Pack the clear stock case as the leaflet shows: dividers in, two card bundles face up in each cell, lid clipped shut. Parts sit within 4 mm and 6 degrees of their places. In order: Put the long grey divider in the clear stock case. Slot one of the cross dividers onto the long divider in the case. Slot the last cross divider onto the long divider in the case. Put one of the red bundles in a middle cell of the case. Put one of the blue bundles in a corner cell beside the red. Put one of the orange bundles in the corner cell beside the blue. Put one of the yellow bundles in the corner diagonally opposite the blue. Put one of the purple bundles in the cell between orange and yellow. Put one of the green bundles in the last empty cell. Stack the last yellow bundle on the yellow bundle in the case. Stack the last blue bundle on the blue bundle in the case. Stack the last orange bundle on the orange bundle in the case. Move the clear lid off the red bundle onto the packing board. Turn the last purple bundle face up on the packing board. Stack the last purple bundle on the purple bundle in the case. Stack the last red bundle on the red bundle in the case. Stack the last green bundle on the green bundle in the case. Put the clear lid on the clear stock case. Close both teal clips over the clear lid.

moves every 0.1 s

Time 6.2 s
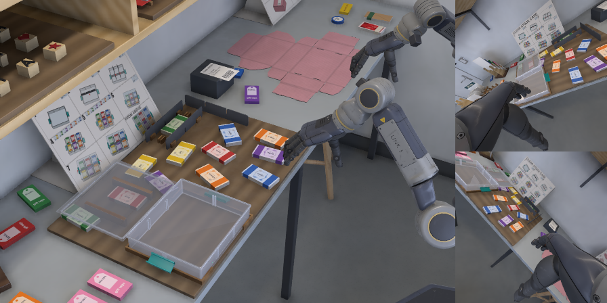C539 R607739632500600500403500526096t515488623i521606624m504606625r487607622l472604602e685732664 L552735532500600500597500475096t515512623i521394624m504394625r487393622l472396602e611735477

R501499500 L501499499
B502502499
R501500499 B507506497
B514511494
B521516491
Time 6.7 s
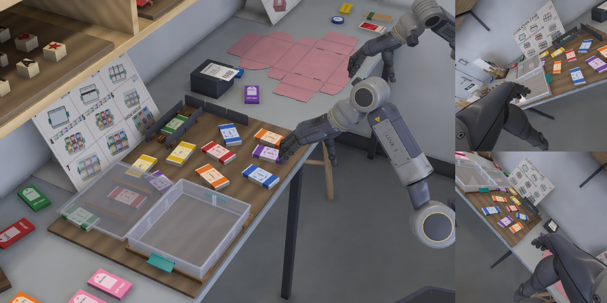C539 R604739631500600499404500527096t515488623i521606624m504606625r487607622l472604602e683732662 L547735532500600500596500474096t515512623i521394624m504394625r487393622l472396602e607735476

B528521489
B534526486
B539531484
L501500499 B543534482
B547536480
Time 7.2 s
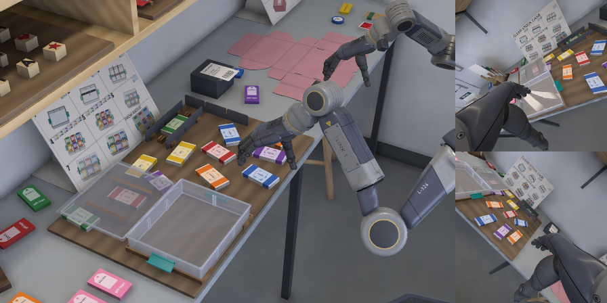C539 R584739626500600500405500532096t515488623i521606624m504606625r487607622l472604602e666732653 L522735531500600500595500468096t515512623i521394624m504394625r487393622l472396602e581735472

R501499499 B551539478
B553541478
B554542477
B555542477
B555541477
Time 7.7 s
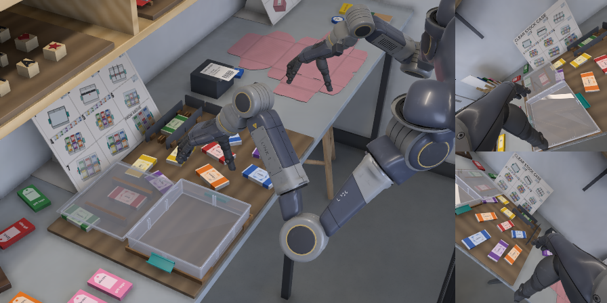C539 R556739622500600500409500541096t515488623i521606624m504606625r487607622l472604602e641732642 L486735532500600500592500460096t515512623i521394624m504394625r487393622l472396602e540735468

B553540478
B550539479
B547536480
B543533482
B538530484
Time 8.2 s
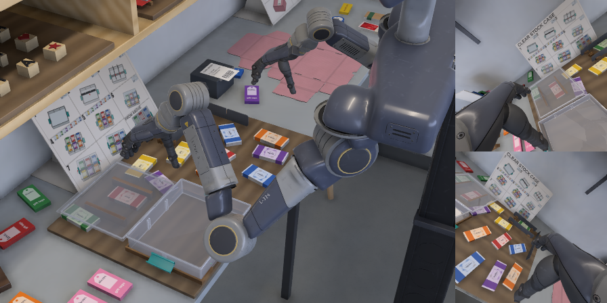C539 R531739620500600500412500547096t515488623i521606624m504606625r487607622l472604602e617732633 L454735536500600500588500453096t515512623i521394624m504394625r487393622l472396602e503735468

B532526486
B526521489
B520515492
B514510494
B507505497
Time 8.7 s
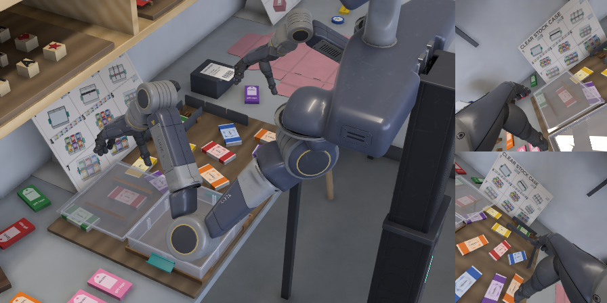C539 R520739620500600500414500550096t515488623i521606624m504606625r487607622l472604602e605732629 L441735538500600500587500450096t515512623i521394624m504394625r487393622l472396602e484735469

hold
hold
hold
hold
hold
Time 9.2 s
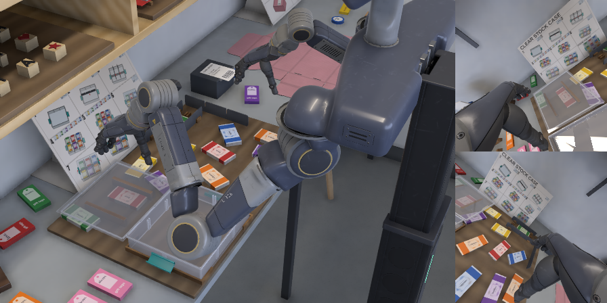C539 R521739620500600500414500550096t515488623i521606624m504606625r487607622l472604602e605732629 L441735538500600500587500450096t515512623i521394624m504394625r487393622l472396602e483735469

R500501499 L500501499
R501505499e500506500 L501505499e500506500
R502513499e499514501 L502513499e499514500
R501521499e500521500 L502521499e500521500
R501525500e501524497 L501525499e502524500
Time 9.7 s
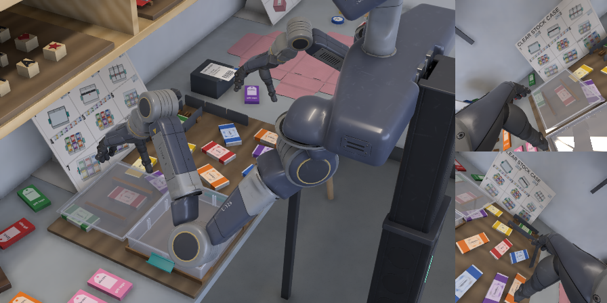C539 R521746620500600500414500550096t515488623i521606624m504606625r487607622l472604602e605737629 L441743538500600500587500450096t515512623i521394624m504394625r487393622l472396602e484740469

R501524500e501524497 L500525500e502523500
R501522499e500522499 L501522499e501522500
R501520499e499520500 L501520499e500521501
R501518499e498519502 L501517499e499519501
R500512499e496514505 L501512500e495515501
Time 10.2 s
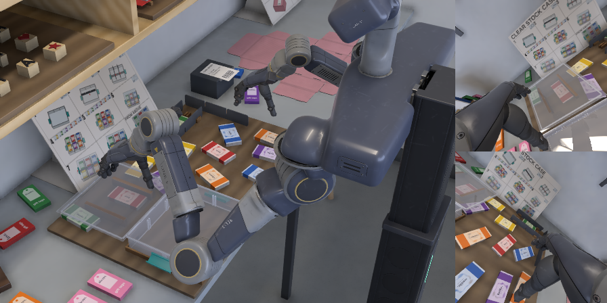C539 R521758620500600500414500550096t515488623i521606624m504606625r487607622l472604602e605750628 L441754538500600500587500450096t515512623i521394624m504394625r487393622l472396602e484753469

hold
hold
hold
hold
hold
R501500500
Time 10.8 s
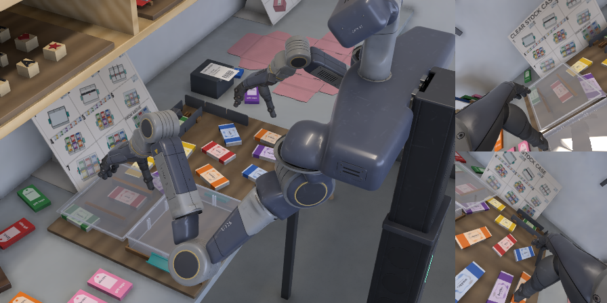C539 R521758620500600500414500550096t515488623i521606624m504606625r487607622l472604602e604751629 L441755538500600500587500450096t515512623i521394624m504394625r487393622l472396602e483754469

Rr500497501
Ri501500500m501500500r500476499l501488505
Ri502500500m502500500r501442481l505457504
Rr502440455l507437481
Ri502500500r502461450l505449456
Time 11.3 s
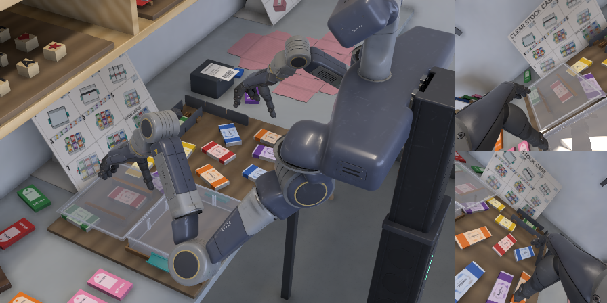C539 R521758620500600500414500550096t515488623i523605624m506606625r489544591l477549597e605751629 L441755538500600500587500450096t515512623i521394624m504394625r487393622l472396602e483754469

Rl503477458
Rr501499488
Rl500502493
R500500500500501500500t500505501i500491501m500494500r501501496l500501495 L502500496
R498503505500505500500t500512501i500485501m500488500 L504500486500502500500
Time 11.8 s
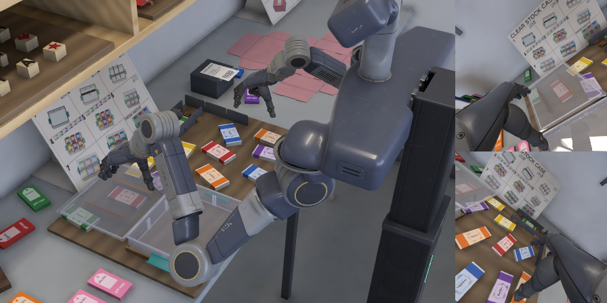C539 R521759620500600500414500552096t515491624i524600625m506603625r490540568l478539561e604751629 L441755537500600500586500449096t515512623i521394624m504394625r487393622l472396602e484754469

R495505510500510500500i500486500m500488500r500500497 L507501474500504500500
R491507515500515500500t500513500i500489500m500488500 L511502460500506500500
R489509518500517500500t500513500i500488500m500488500 L513503452500507500500
R489510519501518500500t500514500i500487500m500488500 L514503449500508500500
R489511520501519500500t500513500i500488500m501488500 L514503449500508500500
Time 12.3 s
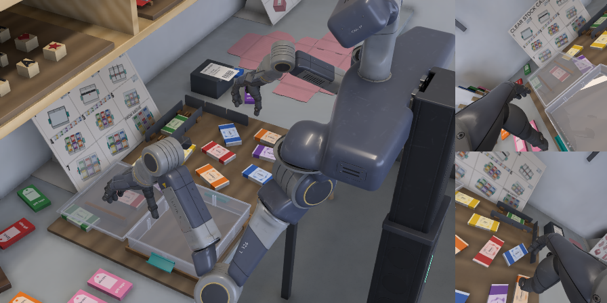C539 R515764630500600500434501575055t515511624i524578625m506583625r490540566l478539560e599752630 L447756514500600500579500439096t515512623i521394624m504394625r487393622l472396602e496762457

R489511520500519501500t500511500i500490500m501488500 L514503449500508500500
R489510520500519501500t500510500i500495500m500489500e483498503 L514503449500508499500e529509481
R489510520501519500500t500502500i500496500m500495500 L514503449500507499500e527506483
R489510520501519500500t500502500m500496500 L514503449500507500500e526501481
R489510520501519500500t500499500i500499500m500499500 L514504450499508500500e525499479
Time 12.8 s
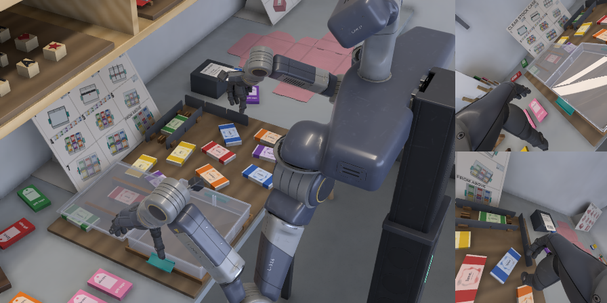C539 R509770641500600499465501594035t515520624i524570625m507571625r490540566l478539560e589752630 L455758486499600501570501428096t515512623i521394624m504394625r487393622l472396602e513767447

R489510520501519500500t500505499i500497499m500497499r500500498l501500499 L513503454499507499500e520498484
R489509520500519500500t500503500i499500500m500499500r500500499l501500500 L510502465500505499500
R489510521500519500500t500504500i500498500m500498500 L506501477500504500500
R489511521501519500500t500499500i500501500m500501500r500500501 L503500490
R489510521501519500500t500499500 L501500497
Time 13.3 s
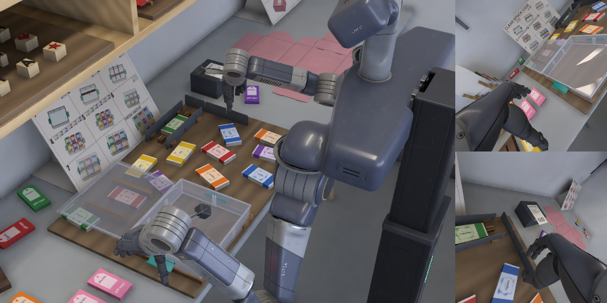C539 R502776653500600500501500600031t515524624i524569625m506570625r490540566l479539559e577750630 L458759472499600500564501423096t515512623i521394624m504394625r487393622l472396602e520767442

R489509520500519501500t500499500m500501500
R489510520500518501500
R489510520501518500500e475489499
R489509520501519500500e473486498
R489509520501519500500 L501499500
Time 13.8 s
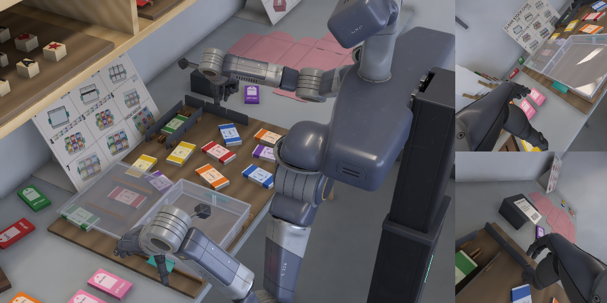C539 R495781664500600500536500593032t515523624i524570625m506570625r490540566l479539560e564745629 L458759472500600500564500423096t515512623i521394624m504394625r487393622l472396602e520767442

R490509519500517500500
R493507515500513501500
R496504509501508501500
R499502504501504500500
hold
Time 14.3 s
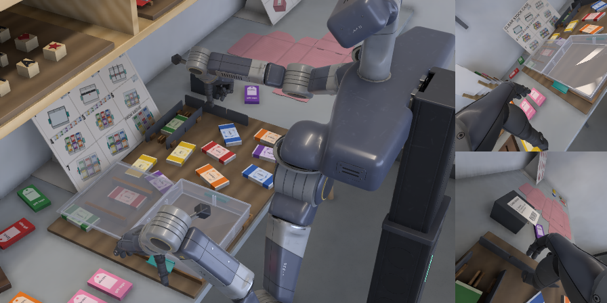C539 R492784670500600500553500585032t515523624i524570625m506570625r490540566l479539560e554740626 L458759472500600500564500423096t515512623i521394624m504394625r487393622l472396602e520767442

hold
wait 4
R502499499 L502499500
R503499499
L502499499
hold
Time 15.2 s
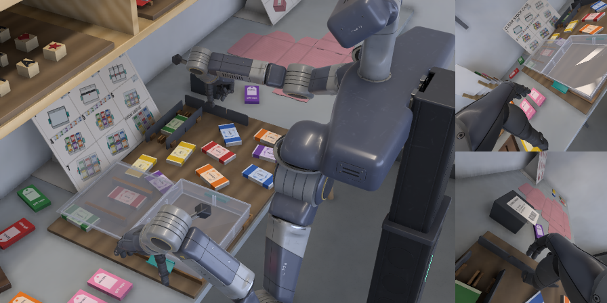C539 R493784670500600500552500585032t515523624i524570625m506570625r490540566l479539560e554740626 L458759472500600500564500423096t515512623i521394624m504394625r487393622l472396602e521767442

R501499500
Rt500501500m500499500
R500505500t500504500i500497500m500495500
R499513500
R499515500t500504500i500496500m500495500
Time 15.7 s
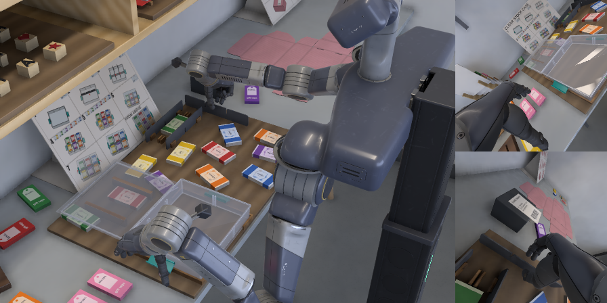C539 R492788670500600500552500585025t515526624i524567625m506566625r490540566l479539560e554741626 L458759472500600500564500423096t515512623i521394624m504394625r487393622l472396602e521767442

R500512500t500503500i500497500m500495500
R501508500t500503500i500497500m500495500
R502505499t500503500i500496500m500495500
R502502499t500504500m500495500
Ri500496500m500495500
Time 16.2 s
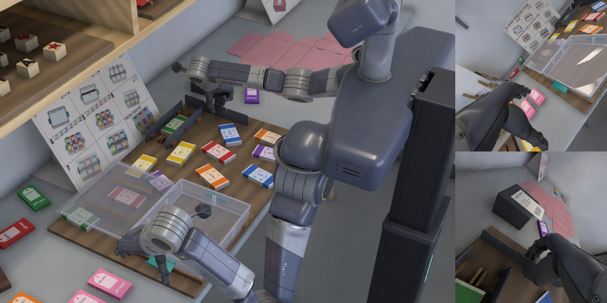C539 R492792670500600500552500585014t515531624i524562625m506559625r490540566l479539560e553742625 L458759472500600500564500423096t515512623i521394624m504394625r487393622l472396602e521767442

Rt500504500i500496500m500495500
R501500500t499504500i500496500m500495500
Ri500496500m500495500
Rt500504500i500496500m500496500
Rt500504500i500496500m500497500
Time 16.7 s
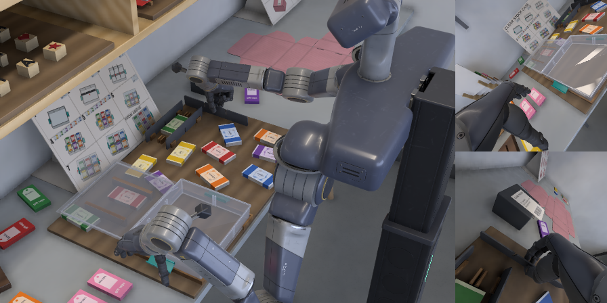C539 R492792670500600500552500585003t515536624i524556625m507552626r490540566l479539560e553742625 L458759472500600500564500423096t515512623i521394624m504394625r487393622l472396602e521767442

Rt500501500i500496500m500499499
Rt500499500i500496500m500499499
Rt500502499i500499500m500498499
Rt501507498i499499499m499496499r500500499l500500499
Rt501512497i499498499m499495498r500500497l500500497
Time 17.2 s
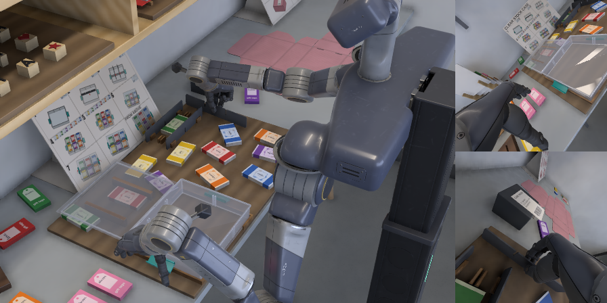C539 R492792670500600500552500585000t515537624i523553625m506551626r490540566l479539559e553742625 L458759472500600500564500423096t515512623i521394624m504394625r487393622l472396602e521767442

Rt501513496i499497498m499494497
R501499500t501511497i499495498r500500497
R501492500m500494497r500500497l501501497
R501482499
R501471495500498500500r500500497
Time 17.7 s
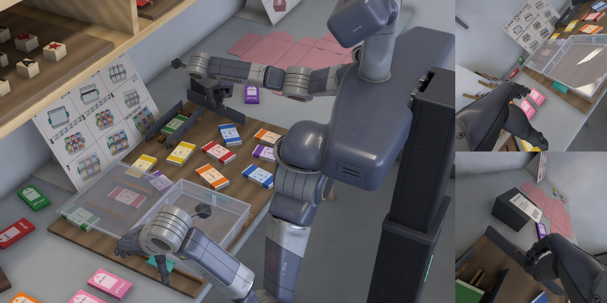C539 R492787669500600500552500585000t515539624i523553625m507551626r491540561l479540555e554741625 L458759472500600500564500423096t515512623i521394624m504394625r487393622l472396602e521767442

R500462488500496500500r500500497l500500498e503490508
R499462476500492500500
R497470462500487500500t500510496r499501497l500500498
R496481452499484500500
R495490447499483499500
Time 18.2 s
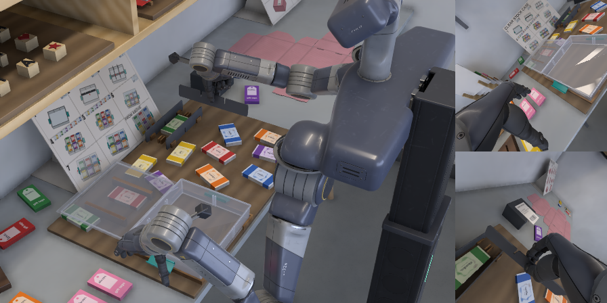C539 R490771651500600500532500595000t515539624i523553625m507551626r490540557l479540552e556741627 L458759472500600500564500423096t515512623i521394624m504394625r487393622l472396602e521767442

R495496446500482500500t500510497r500501499l500501499e500504498
R495499445500482500500e500493505
R496500446499482499500e497488506
R495500446499482499500r500502499l500501499e492489502
R495500446499482500500e489492498
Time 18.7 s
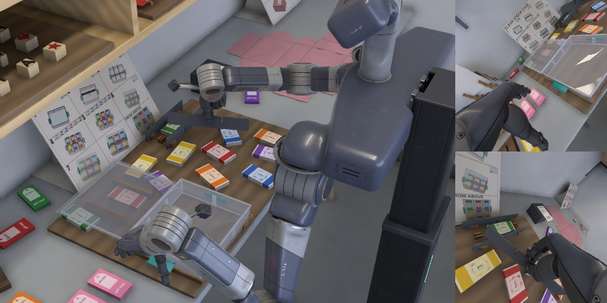C539 R486770621500600501499499600000t515538624i523553625m507551626r490542556l478542551e555739628 L458759472500600500564500423096t515512623i521394624m504394625r487393622l472396602e520767442

R495500446499481500500e486495493
R495500446499481500500e484498489
R495500446499482500500e483500486
R496500446499482500500e481500484
R496500446500482500500e480500482
